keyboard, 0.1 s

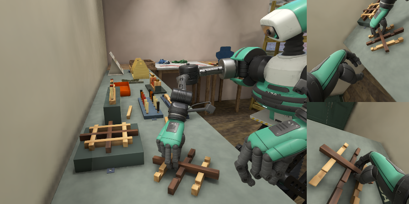R 64 375 505, 2 100 -4, -44 -3 -90, 11, tips 14 32 124, 23 59 125, 6 58 125, -10 43 56, -22 42 51. L 213 266 310, 0 100 0, 99 0 -14, 27, tips 15 -26 124, 23 -68 126, 6 -67 125, -10 -40 66, -21 -39 60. Base. Camera 396, 0 31 95, 100 1 0

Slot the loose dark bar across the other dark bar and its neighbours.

R> f1 x11 thumb 0 -5 2 index 0 3 2 middle 0 3 1
